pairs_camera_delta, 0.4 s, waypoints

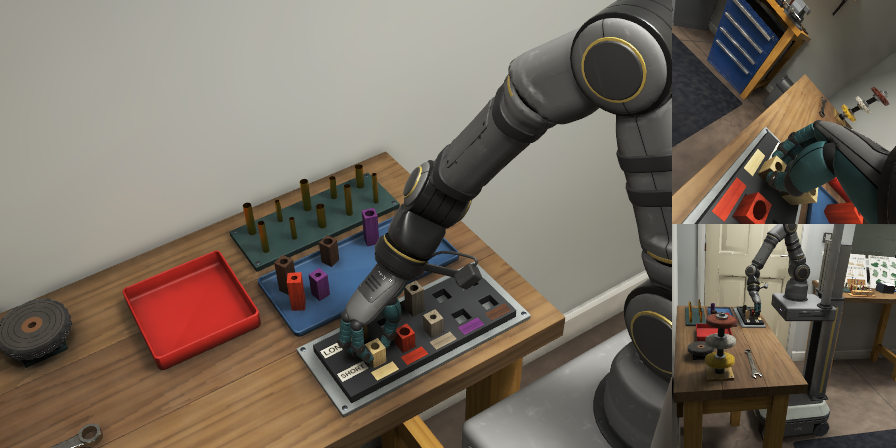R 47 153 1033, 10 74 66, -88 38 -30, 14, tips 13 25 104, 20 51 106, 6 52 105. Base. Camera 1673, -8 -74 -67

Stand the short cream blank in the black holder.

position x=+0 y=+1 z=+0 rotation rx=+0.0 ry=-0.1 rz=+0.0 grip=-14 thumb thumb_x=+1 thumb_y=+11 thumb_z=-3 index index_x=-1 index_y=-7 index_z=-2 middle middle_x=-1 middle_y=-5 middle_z=-2 | base forward=+0 left=+0 turn_left=+0.0
